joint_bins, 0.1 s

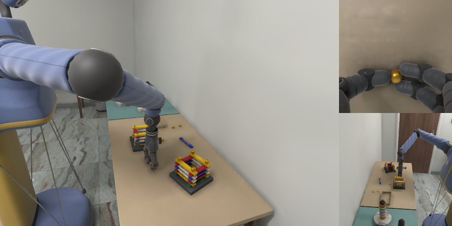R joints 99 61 -124 116 -65 -7 57, 614 -410 2, 0 0 -100, 7 100 0, 9, tips 0 -19 159, 15 16 160, -15 10 160. Torso joints 673. Base. Camera 355 -1170 644, 38 84 -40, 92 -39 5

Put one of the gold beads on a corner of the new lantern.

128 128 128 128 128 128 128 0 128 130 127 128 127 127 128 127 127 128 128 128 128
